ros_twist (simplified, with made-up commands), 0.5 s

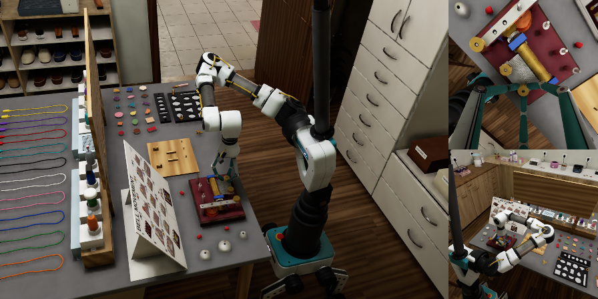R 393 -73 69, -1 0 -100, 36 -93 0, 19, tips 0 -15 198, 13 8 198, -14 9 199. Base. Camera 758 982 1228, -23 -71 -67, -96 26 6

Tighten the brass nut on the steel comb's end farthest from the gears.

twist: {linear: {x: 0.000, y: -0.001, z: 0.000}, angular: {x: -0.01, y: 0.01, z: -2.01}}
gripper: {position: 0.004}
thumb: {thumb_x: 0.000, thumb_y: 0.005, thumb_z: -0.002}
index: {index_x: -0.006, index_y: -0.003, index_z: -0.004}
middle: {middle_x: 0.006, middle_y: -0.004, middle_z: -0.004}
cmd_vel: {linear: {x: 0.000, y: 0.000}, angular: {z: 0.000}}
